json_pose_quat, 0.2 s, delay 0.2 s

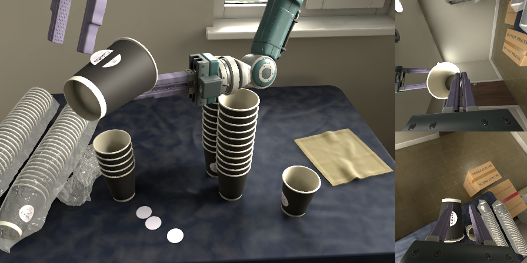R 410 -20 1270, 38 -32 -87, -54 -84 7, 40. L 354 42 1158, 37 -93 8, 8 -6 -100, 5. Camera 809 120 1433, -78 3 -63, 5 100 -1
{"right": {"position": [0.410, -0.020, 1.270], "rotation": [0.104, 0.929, -0.266, 0.236], "gripper": 0.040}, "left": {"position": [0.354, 0.042, 1.158], "rotation": [0.156, -0.111, 0.669, -0.718], "gripper": 0.005}}

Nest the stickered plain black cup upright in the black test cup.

{"right": {"position": [0.415, -0.071, 1.253], "rotation": [0.105, 0.929, -0.267, 0.235]}, "left": {"position": [0.370, 0.096, 1.171], "rotation": [0.139, -0.246, 0.628, -0.726], "gripper": 0.000}}
